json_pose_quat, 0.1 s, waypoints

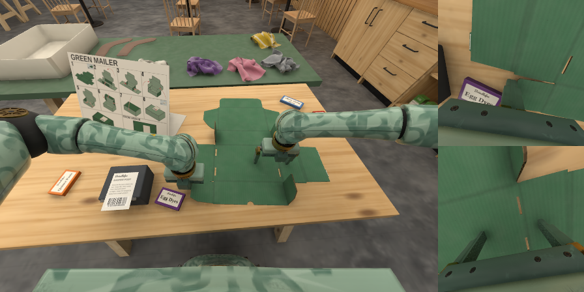R 473 -199 15, 8 0 -100, -3 -100 0, 110. L 376 104 13, 0 4 -100, -2 -100 -4, 0. Base. Head 0 53. Camera 160 0 531, 60 0 -80, 0 -100 0
{"right": {"position": [0.473, -0.199, 0.015], "rotation": [0.000, 0.999, -0.013, 0.038], "gripper": 0.110}, "left": {"position": [0.376, 0.104, 0.013], "rotation": [0.021, -1.000, 0.012, -0.002], "gripper": 0.000}, "base": [0.000, 0.000, 0.000], "head": [-0.001, 0.932]}

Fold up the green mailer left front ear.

{"right": {"position": [0.474, -0.199, 0.008], "rotation": [0.000, 0.999, -0.011, 0.041]}, "left": {"position": [0.376, 0.100, 0.025], "rotation": [0.019, -1.000, 0.012, -0.001]}, "base": [0.000, 0.000, -0.001], "head": [-0.003, 0.930]}
